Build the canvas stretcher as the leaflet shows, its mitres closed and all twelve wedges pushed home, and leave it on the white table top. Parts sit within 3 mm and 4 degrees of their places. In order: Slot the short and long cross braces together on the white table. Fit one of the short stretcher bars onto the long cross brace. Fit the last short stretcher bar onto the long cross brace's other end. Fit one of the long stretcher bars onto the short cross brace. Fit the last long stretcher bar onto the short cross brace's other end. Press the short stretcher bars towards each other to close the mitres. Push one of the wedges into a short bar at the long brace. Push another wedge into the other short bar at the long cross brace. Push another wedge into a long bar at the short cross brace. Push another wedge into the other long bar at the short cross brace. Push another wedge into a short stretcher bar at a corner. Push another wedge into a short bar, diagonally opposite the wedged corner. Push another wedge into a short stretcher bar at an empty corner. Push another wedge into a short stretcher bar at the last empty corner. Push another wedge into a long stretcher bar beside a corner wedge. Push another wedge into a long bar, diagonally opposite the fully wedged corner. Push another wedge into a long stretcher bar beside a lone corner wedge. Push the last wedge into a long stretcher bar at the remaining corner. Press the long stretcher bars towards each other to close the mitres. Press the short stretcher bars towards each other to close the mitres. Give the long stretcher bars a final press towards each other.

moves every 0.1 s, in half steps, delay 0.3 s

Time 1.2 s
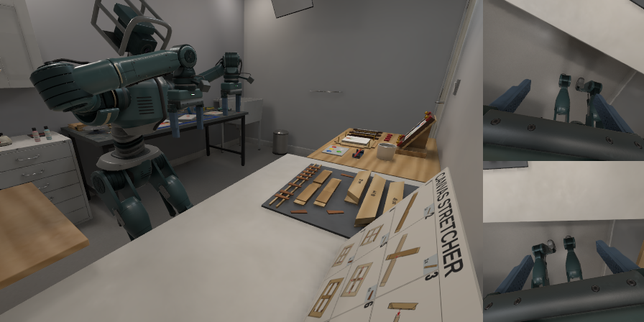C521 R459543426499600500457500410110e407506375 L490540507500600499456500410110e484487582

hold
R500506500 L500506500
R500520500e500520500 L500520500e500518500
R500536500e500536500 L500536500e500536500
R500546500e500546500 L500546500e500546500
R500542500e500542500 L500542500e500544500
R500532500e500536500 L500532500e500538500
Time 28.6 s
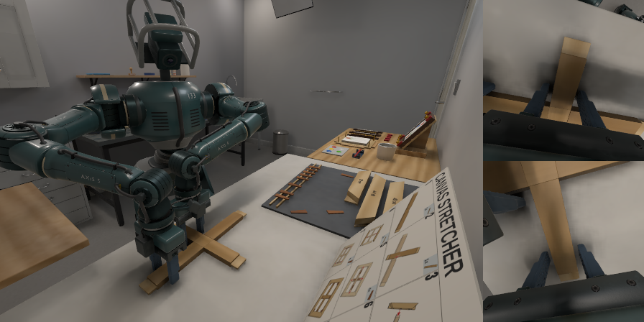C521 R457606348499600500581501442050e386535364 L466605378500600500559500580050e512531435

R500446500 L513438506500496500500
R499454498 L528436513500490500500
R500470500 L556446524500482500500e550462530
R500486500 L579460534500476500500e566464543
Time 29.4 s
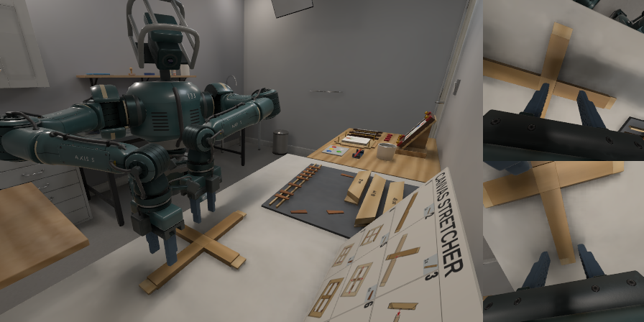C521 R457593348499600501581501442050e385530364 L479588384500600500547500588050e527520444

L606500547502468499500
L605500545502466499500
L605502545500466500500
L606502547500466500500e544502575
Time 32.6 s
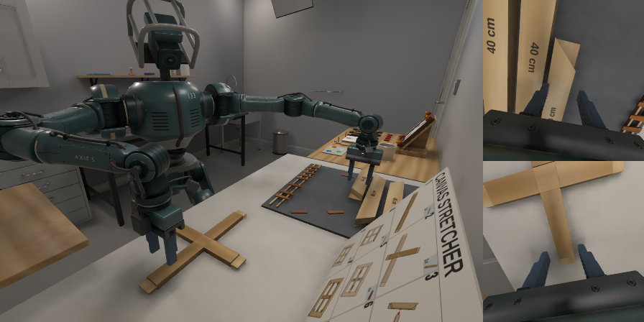C521 R457594348499600501581501442050e385530364 L610593442499600500419499559044e556529491

L516500513
L516502515
L516500515
L515500516500498500500
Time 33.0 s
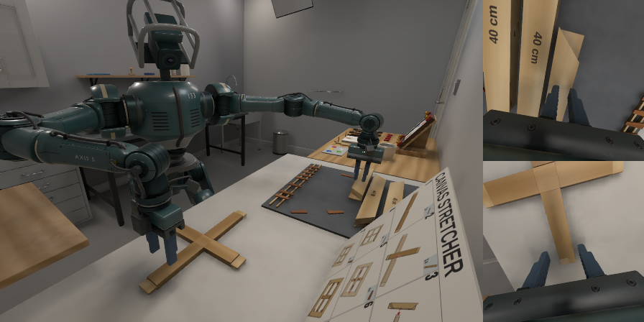C521 R457594348499600501581501442050e385530364 L613593445500600500419500559008e556529492

L515500516
L514502514
L510502509499500498500
L507502506
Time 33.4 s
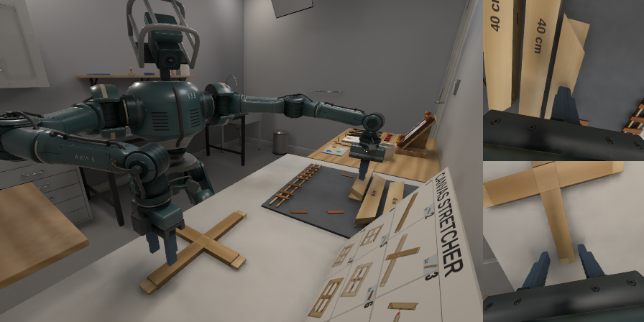C521 R457594348499600501581501442050e385530364 L617593448500600500419500558000e556530491

hold
hold
hold
L499510498
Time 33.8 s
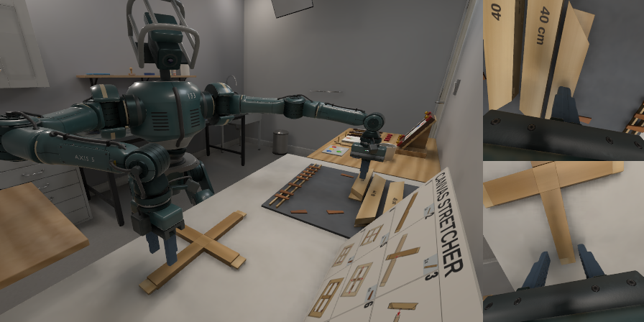C521 R457594348499600501581501442050e385530364 L619593450500600500419501558000e556531491

L499518498500502500500
L501520497
L502516499
L500510500
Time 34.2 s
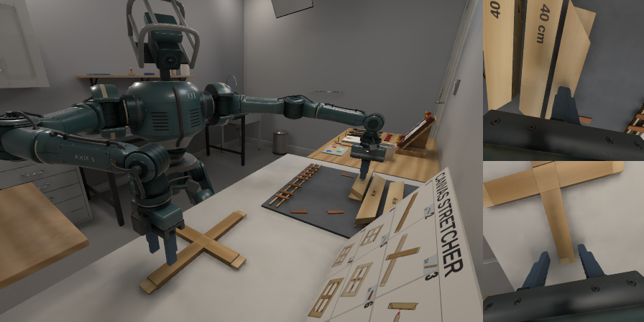C521 R457594348499600501581501442050e385530364 L619595450500600500419500559000e555531490

L499510503
L497510503
L494510507e506494515
L490510508e504490522
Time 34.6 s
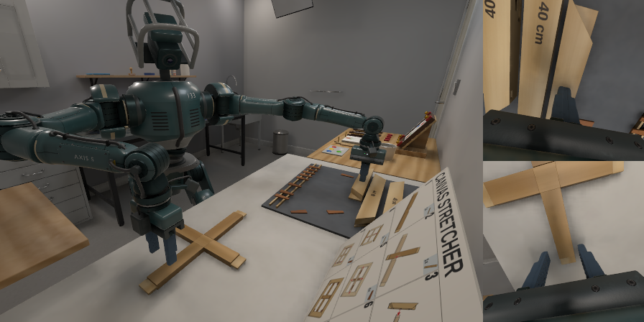C521 R457593348499600500581501442050e385530364 L619596449501600499419501559000e555532489

L488510509
L492508507
L495502504
L497492503
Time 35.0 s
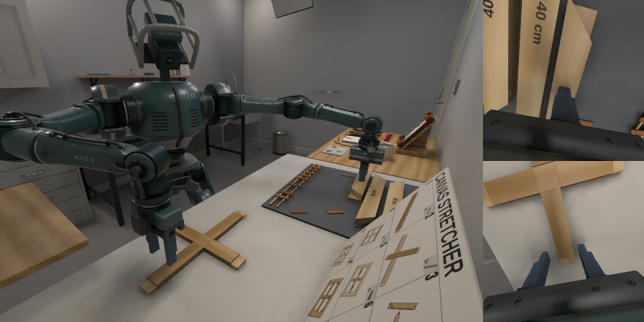C521 R457593348499600500581501442050e385530364 L618596450501600499419501559000e556530493

L497480503
L500480500
hold
L500500500
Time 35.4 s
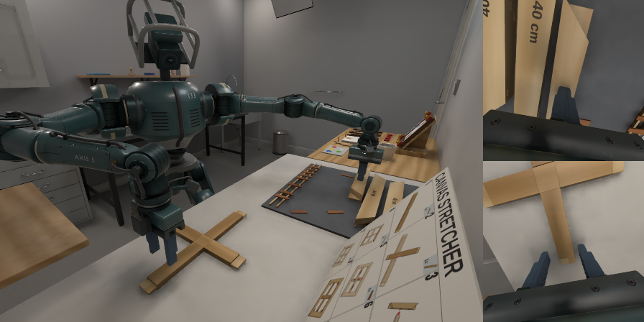C521 R457594348499600501581501442050e385530364 L617594451500600500419501559000e556529494

hold
hold
L499498498
L498498494500498500540
L494498490500498500540
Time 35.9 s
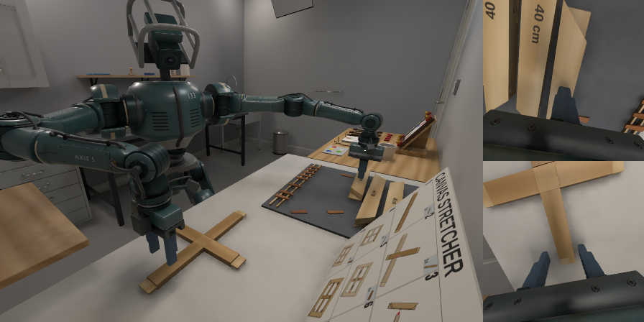C521 R457594348499600501581501442050e385530364 L617593451500600500419501559000e556529494

L490498485500498500540
L488498481500498500536
L488500481
L488500481500498500500
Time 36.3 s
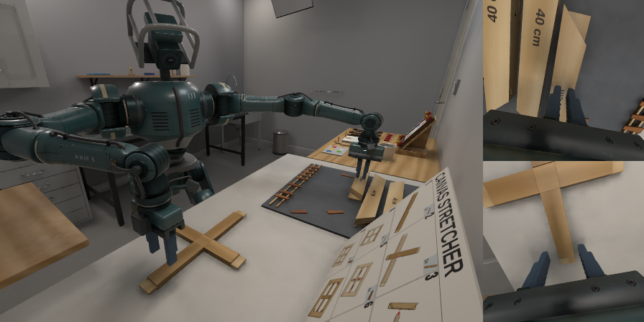C521 R457594348499600501581501442050e385530364 L616593449500600500418500558020e556529494

L488500481
L490500480500498500500
L491502482500498500500
L493504488500498500500
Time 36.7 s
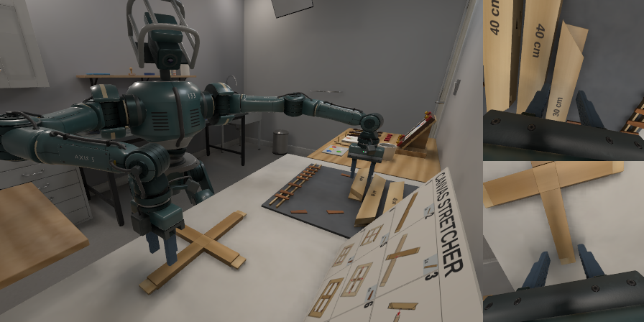C521 R457594348499600501581501442050e385530364 L613593444500600500418501557047e556528493

L495506491
hold
hold
hold
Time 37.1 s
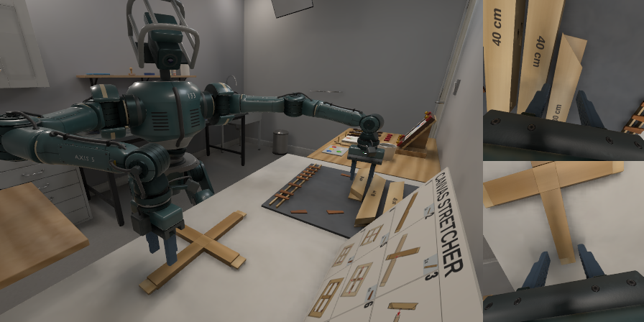C521 R457594348499600501581501442050e385530364 L612593442500600500417501556047e556529491

L501498504
L505496509
L510496515500498500500
L514498520
L513502517
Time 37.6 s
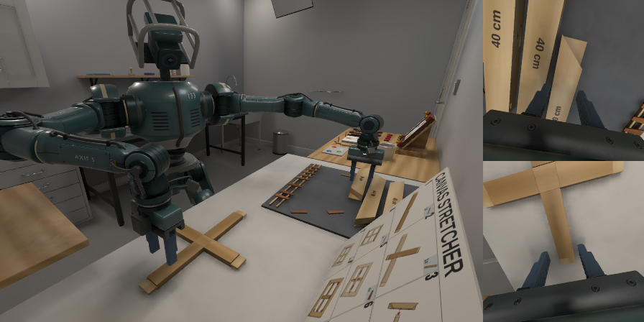C521 R457594348499600501581501442050e385530364 L612593442500600500417501556047e556529491

L509504512
hold
hold
hold
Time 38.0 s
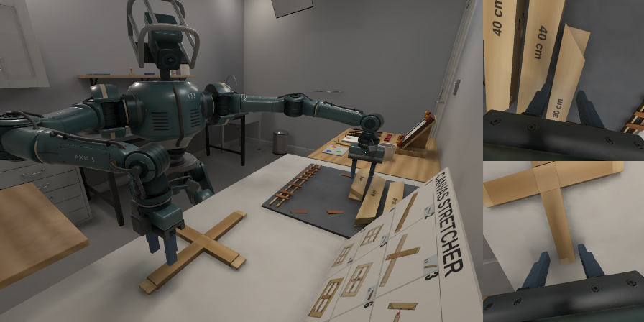C521 R457594348499600501581501442050e385530364 L615593445500600500416501555047e556529492

L500508500
L500518500
L499532498
L499536498
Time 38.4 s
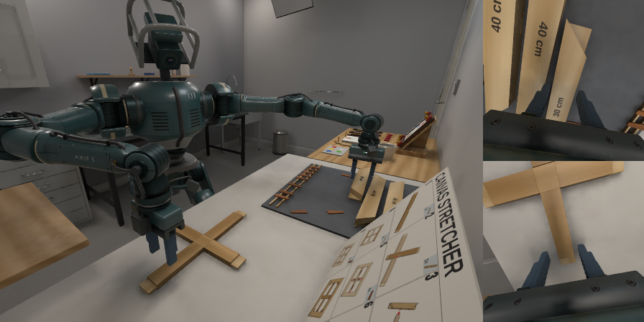C521 R457594348499600501581501442050e385530364 L615594446500600500416501555047e556529492

L500532500
L500520500
hold
hold
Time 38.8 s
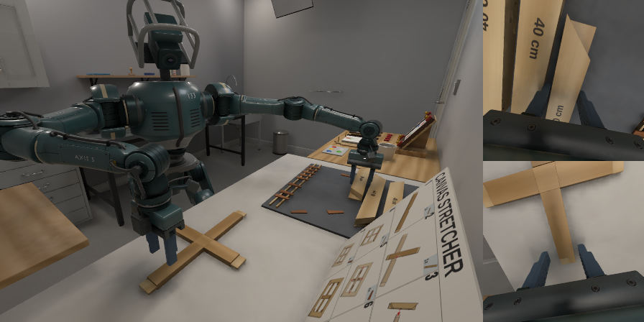C521 R457594348499600501581501442050e385530364 L615601446500600500416500555047e556533491

hold
L500500500500500500460
L500500500500500500460
L500500500500500500460
L500500500500500500490
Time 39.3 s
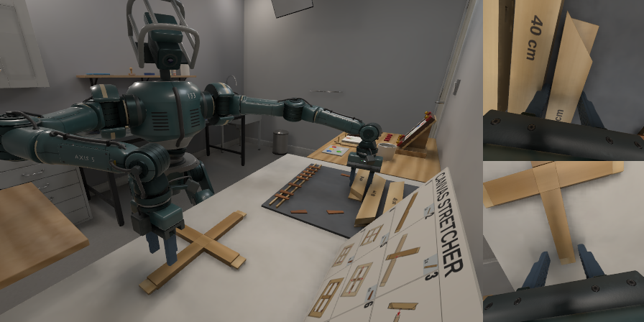C521 R457594348499600501581501442050e385530364 L615602446500600500416501555047e555533491

L500500500500500500490
L500500500500500500490
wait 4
R504498505500490500506 L500488500
R509494512500478500500 L498474501
R515490522500460500500e504498499 L496454500500498500500e502470512
R522486530500446500500e513490499 L488440496500494500500
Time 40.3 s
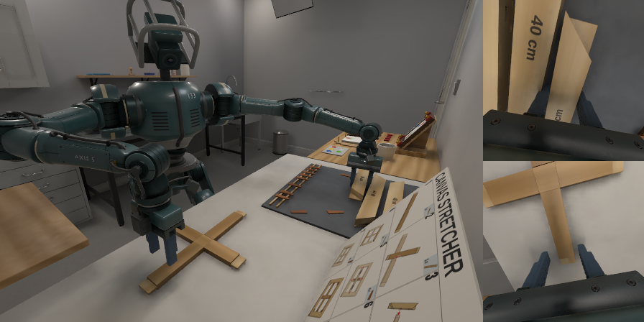C521 R457594348499600501581501442050e385530364 L615602446500600500416500555044e556533491

R526486535500436500500 L468438489500486500500
R529488536500432500500 L445446478500476500500
R528492539499432498500 L420462471501466502500
R528496539499432498500 L405474464500458500500
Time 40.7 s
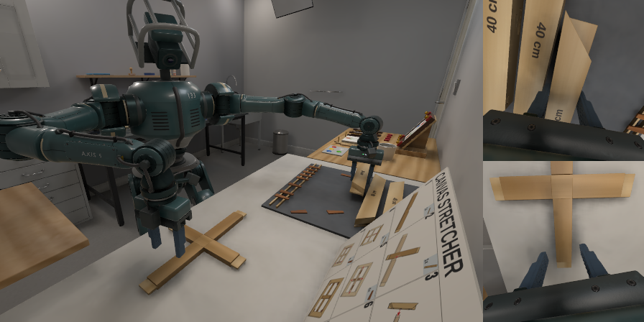C521 R460591353499600501595501470056e388529364 L613592445500600499415501552044e556526495

R527500537500432500500e525494503 L395488461500454500500e500484528
R528504539500430500500 L393496460501454502500e498482511
R527508537500430500500 L393500460501454502500
R527512537500432500500 L393500460500452500500
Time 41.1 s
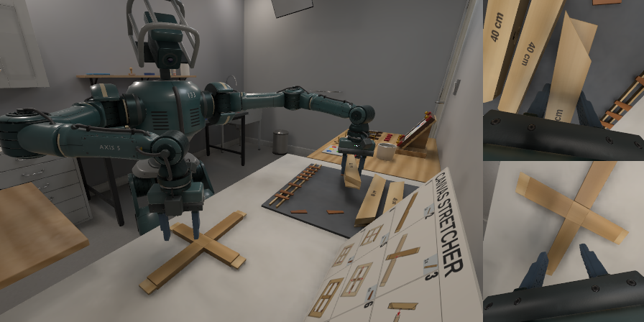C521 R467590361499600500597501525056e393528365 L593584438501600499403501525044e557522504

R526518535500436500500 L392498458500452500500
R522522530500444500500 L392500458501452502500
R515524522500460500500 L392500458501452502500e496486467
R509522512499476498500 L393500460500452500500e494484457
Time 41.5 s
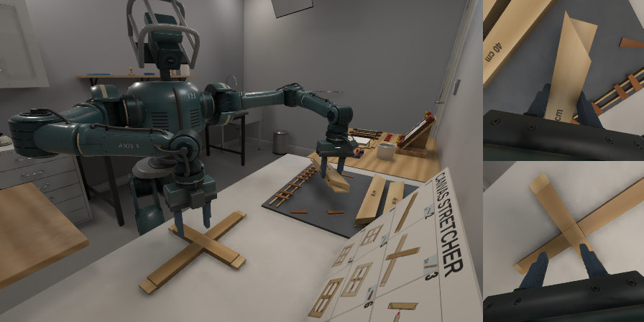C521 R473592369499600500574501568056e398530366 L571584429501600499400501491044e556519503

R504516505 L393498460500454500500e493488453
L393498460500454500500e490488446
L393502460500452500500e485484439
R500500500 L394504459500452500500
